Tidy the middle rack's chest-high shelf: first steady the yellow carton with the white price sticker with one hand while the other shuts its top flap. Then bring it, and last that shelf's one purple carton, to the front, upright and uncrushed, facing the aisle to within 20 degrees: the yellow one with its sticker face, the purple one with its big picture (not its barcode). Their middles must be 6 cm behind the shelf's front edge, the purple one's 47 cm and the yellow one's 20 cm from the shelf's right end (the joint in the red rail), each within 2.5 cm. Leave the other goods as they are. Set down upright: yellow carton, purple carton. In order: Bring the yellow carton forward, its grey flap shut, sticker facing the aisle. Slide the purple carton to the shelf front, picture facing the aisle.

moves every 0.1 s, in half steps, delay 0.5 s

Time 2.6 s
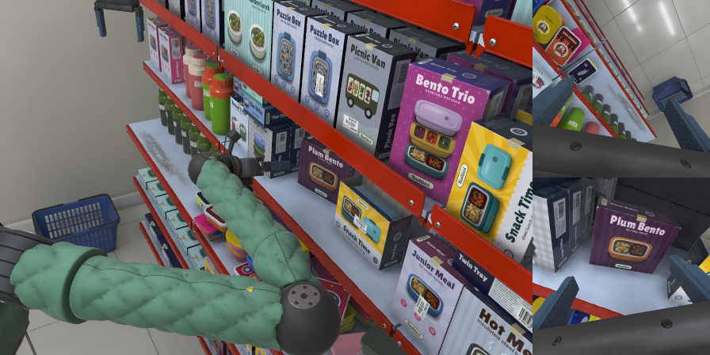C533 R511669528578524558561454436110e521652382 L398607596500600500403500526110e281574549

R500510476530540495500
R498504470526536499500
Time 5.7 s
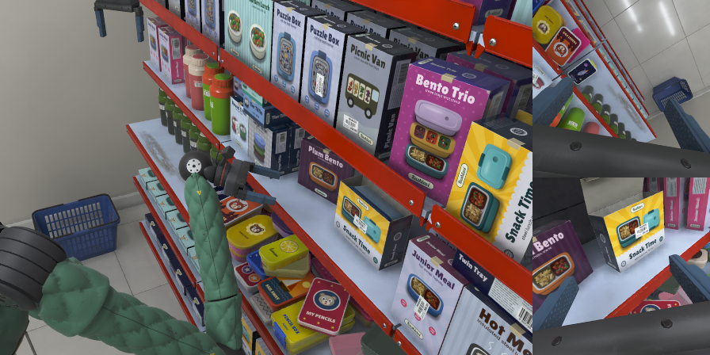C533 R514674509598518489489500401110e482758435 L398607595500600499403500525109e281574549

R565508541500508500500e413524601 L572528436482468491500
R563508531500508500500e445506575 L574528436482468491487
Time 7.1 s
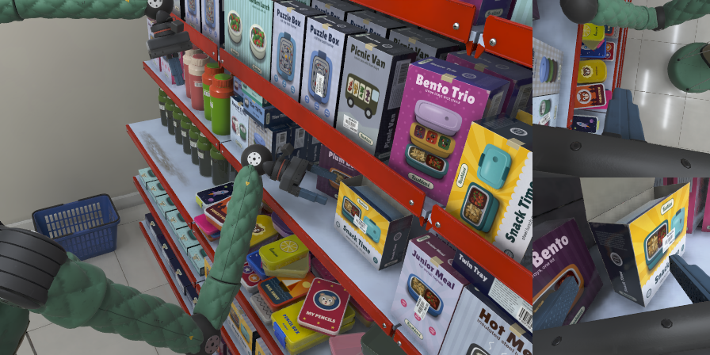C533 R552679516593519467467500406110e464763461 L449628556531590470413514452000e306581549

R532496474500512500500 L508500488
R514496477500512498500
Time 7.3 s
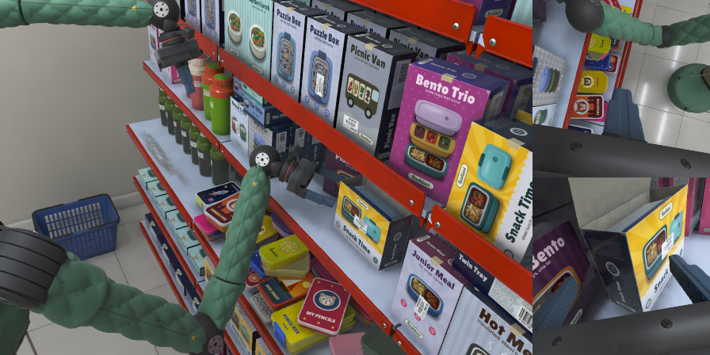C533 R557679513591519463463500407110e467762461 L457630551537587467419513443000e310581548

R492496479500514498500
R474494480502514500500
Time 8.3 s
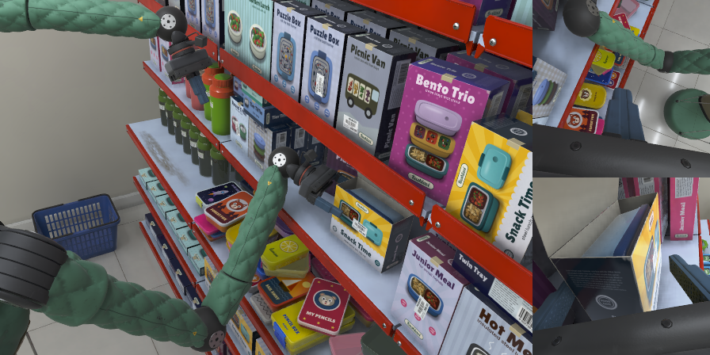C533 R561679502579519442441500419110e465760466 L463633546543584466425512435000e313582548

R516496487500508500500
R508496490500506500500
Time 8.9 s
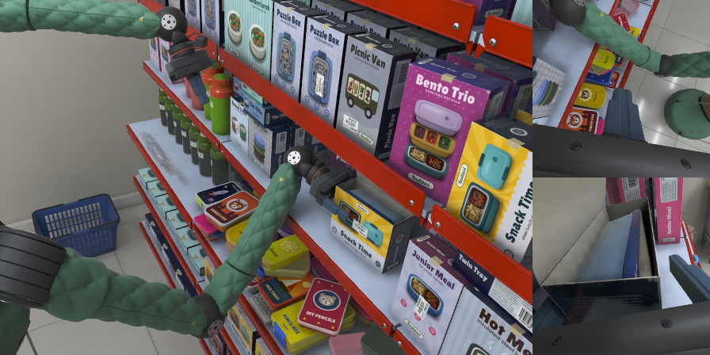C533 R568679498570519431430500428110e466757472 L463633546543584466425512435000e313582548

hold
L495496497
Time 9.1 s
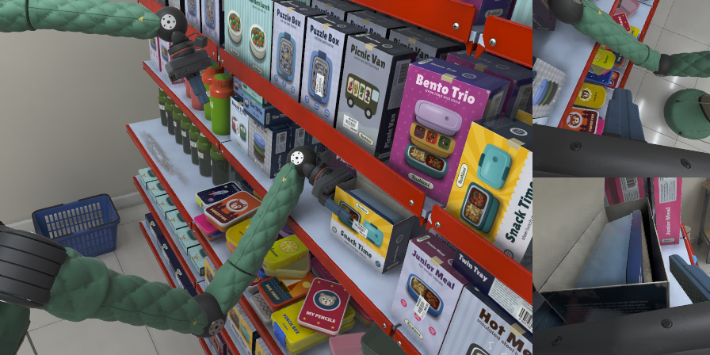C533 R569679497569519430429500429110e466756473 L463633546543584466425512435000e312582548

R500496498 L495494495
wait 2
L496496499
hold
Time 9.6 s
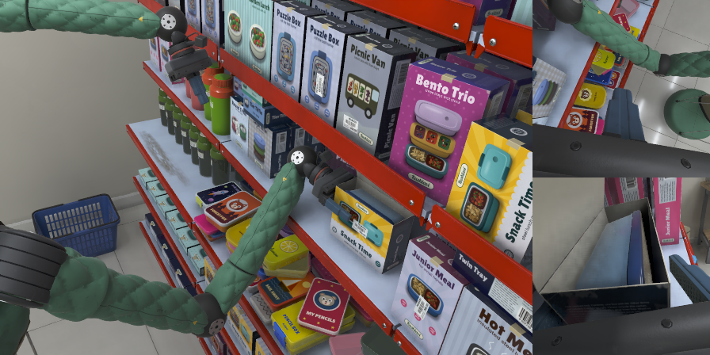C533 R569679497569519431429500429110e466756472 L463633546543584466425512435000e313582548

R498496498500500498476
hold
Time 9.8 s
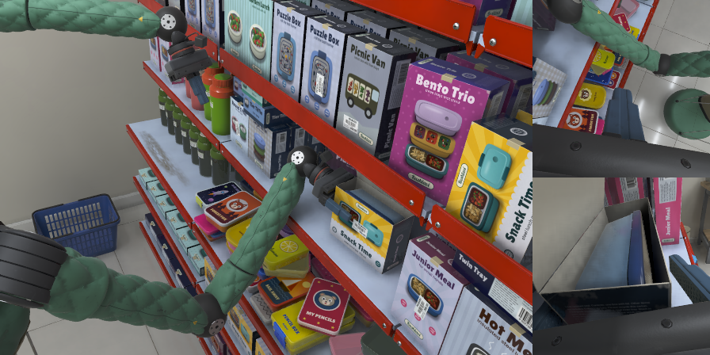C533 R569679497569519431429500429110e466756472 L463632545543584466425512435000e312582547

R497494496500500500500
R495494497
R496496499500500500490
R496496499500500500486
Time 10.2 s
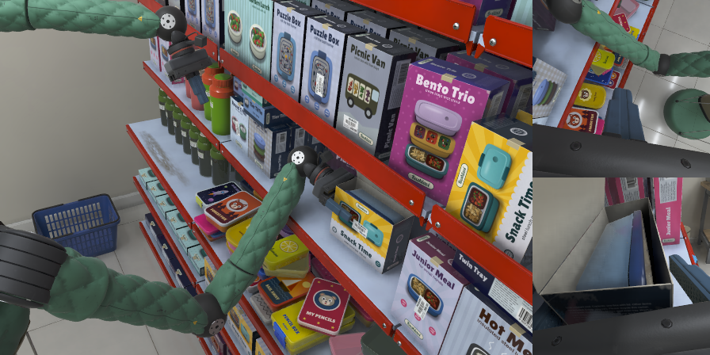C533 R569679497569519431429500429110e466756472 L463632545543584466425512435000e312582547

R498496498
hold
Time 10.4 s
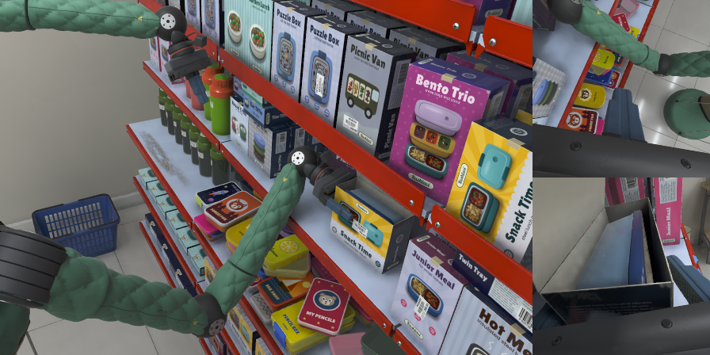C533 R569679497569519430429500429086e466756472 L463632545543584466425512435000e312582547

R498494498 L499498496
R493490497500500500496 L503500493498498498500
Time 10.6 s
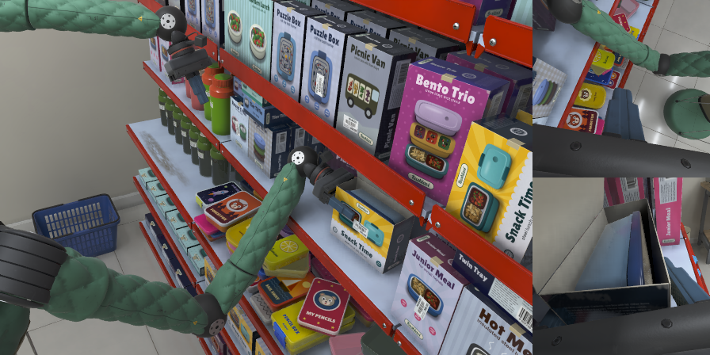C533 R569679497569519430429500429080e466756472 L463632545543584466425512435000e312582547

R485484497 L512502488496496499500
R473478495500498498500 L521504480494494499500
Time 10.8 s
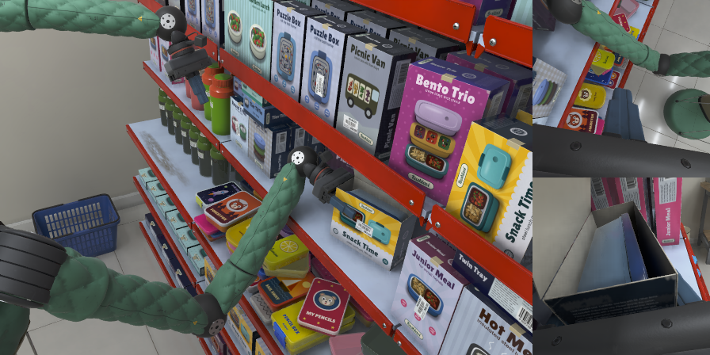C533 R569679497569519430429500429075e466756472 L463632545543584466425512435000e312582547

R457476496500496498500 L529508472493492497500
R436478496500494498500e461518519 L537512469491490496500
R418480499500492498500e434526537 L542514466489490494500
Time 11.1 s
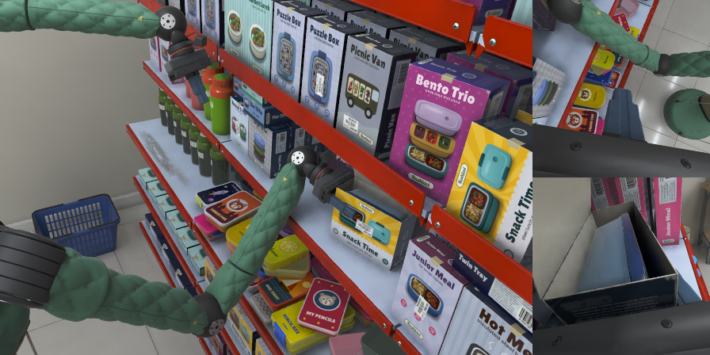C533 R569679497569519430429500429075e466756473 L463632545543584466425512435000e313582548

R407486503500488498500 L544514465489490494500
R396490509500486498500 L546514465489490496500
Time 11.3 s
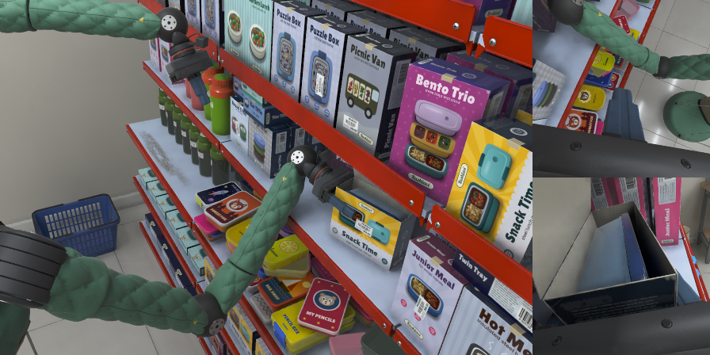C533 R567678497569519431429500429075e466756473 L465633544544583465426511433000e315583547

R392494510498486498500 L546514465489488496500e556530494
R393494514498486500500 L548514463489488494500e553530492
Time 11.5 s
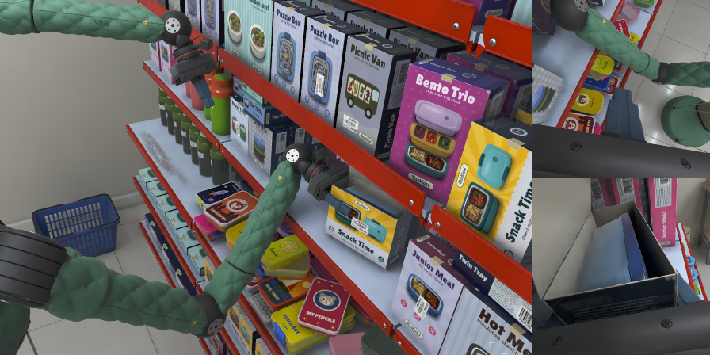C533 R563676497571519432431500428075e462758474 L469634541546582465429510431000e317584547

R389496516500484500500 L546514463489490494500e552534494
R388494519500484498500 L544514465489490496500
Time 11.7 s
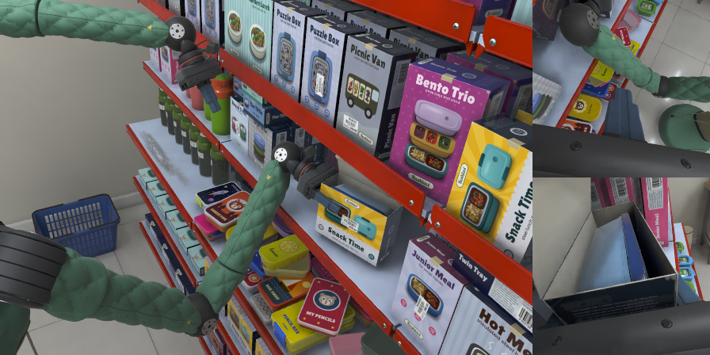C533 R554675497573519435433500425075e454761477 L474636538548579463431508428000e321586547

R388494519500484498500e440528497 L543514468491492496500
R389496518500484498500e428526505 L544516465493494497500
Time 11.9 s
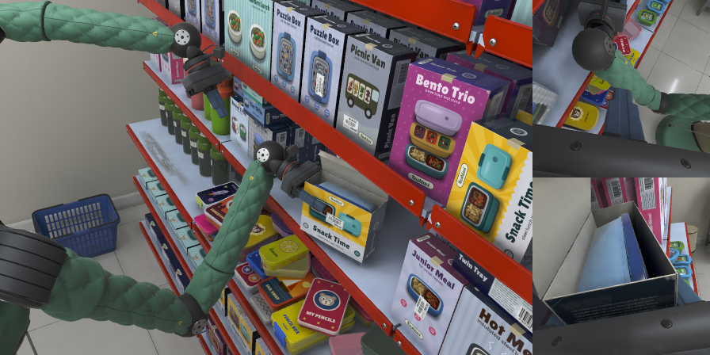C533 R543674498577519439438500422075e448765477 L479638535550577461434506425000e325587546

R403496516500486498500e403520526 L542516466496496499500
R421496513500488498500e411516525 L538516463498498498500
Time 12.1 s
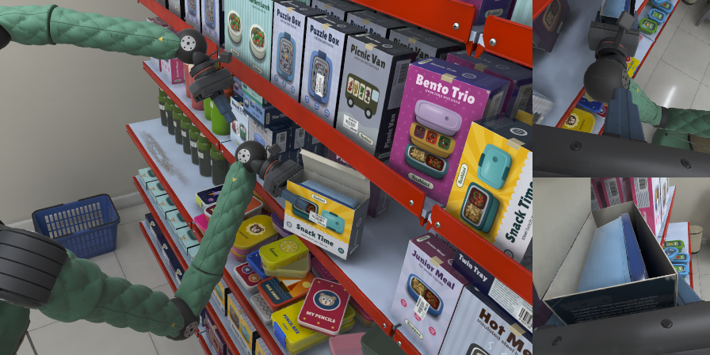C533 R532674499580520443442500418075e442769478 L485640531554575461437504422000e329589545

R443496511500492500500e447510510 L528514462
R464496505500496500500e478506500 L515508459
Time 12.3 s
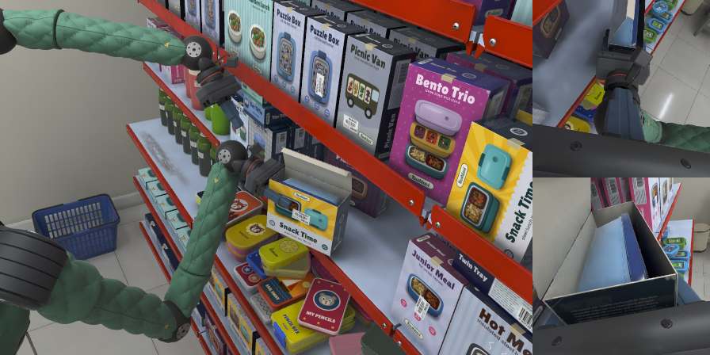C533 R521674501583519448447500415075e435771478 L490642528556573459440501420000e333590544

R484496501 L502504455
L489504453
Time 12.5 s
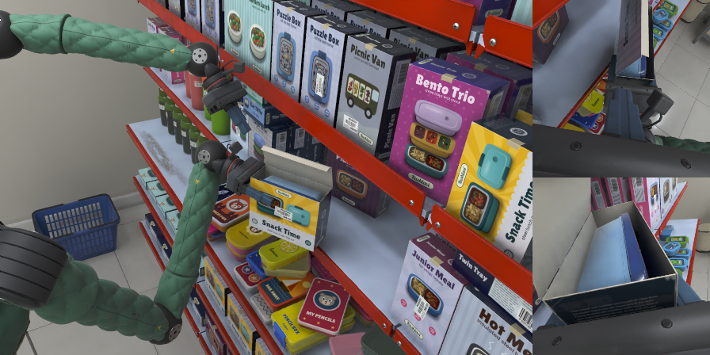C533 R510674503587519454453500412075e426774480 L495644524557571459441500419000e337592542

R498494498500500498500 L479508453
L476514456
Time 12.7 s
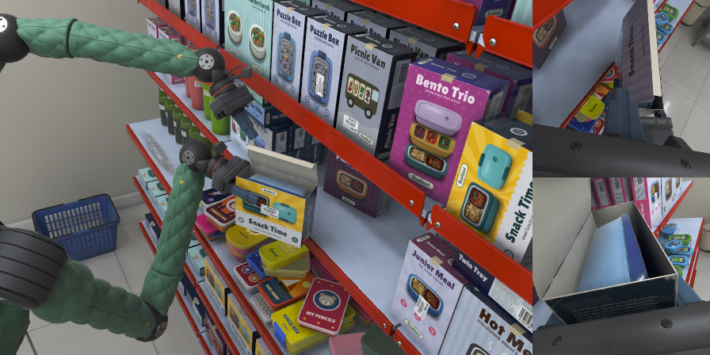C533 R502674504588519457456500410075e419775481 L499646521557571458442500419000e341593540

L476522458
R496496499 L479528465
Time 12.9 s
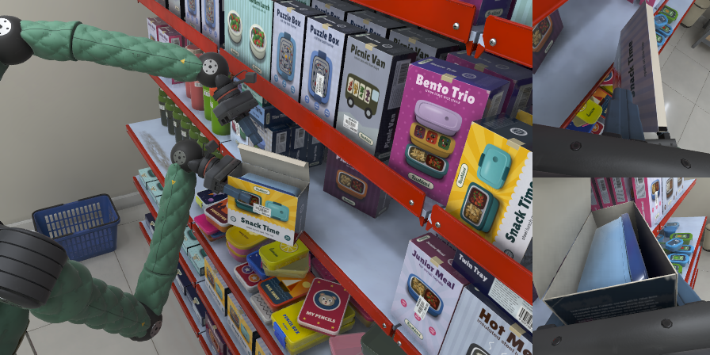C533 R500674505589520458457500410075e418775482 L500647516557571459442500419000e342592539

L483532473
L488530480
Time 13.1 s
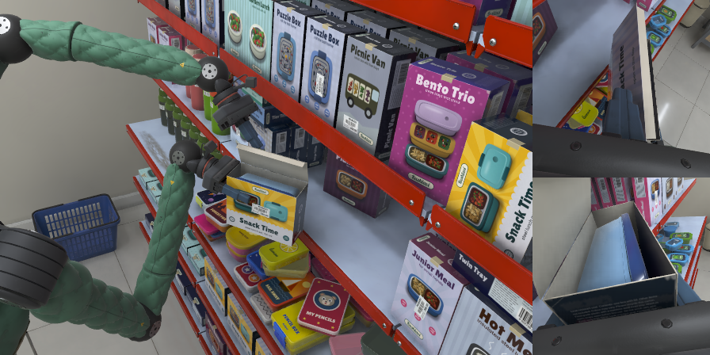C533 R500674505589520458457500410075e418775482 L499648512558571459442500419000e341591538

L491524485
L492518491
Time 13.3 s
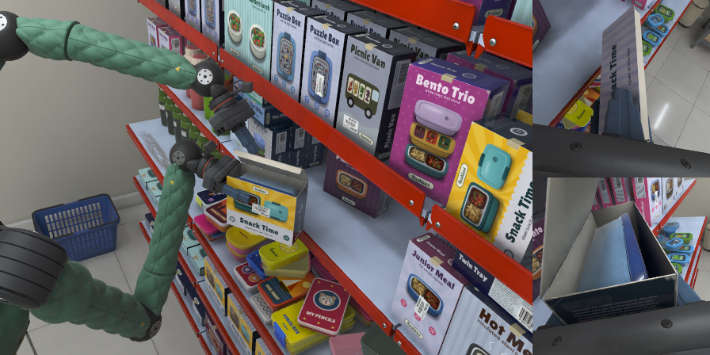C533 R500674505589519458457500410075e418775482 L497650507558571459442500419000e340589538

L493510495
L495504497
